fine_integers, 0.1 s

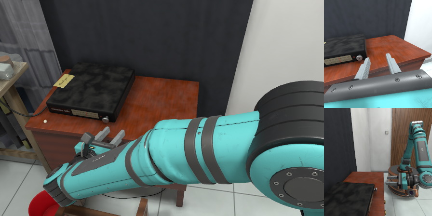R 796 -367 716, -24 -95 -18, -96 22 15, 46. Camera 566 134 1337, 11 -71 -69, -99 -15 0
79557,-36744,71571,12260,-13577,8438,4572

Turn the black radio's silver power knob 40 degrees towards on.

84824,-38553,69709,13027,-10699,8988,4571
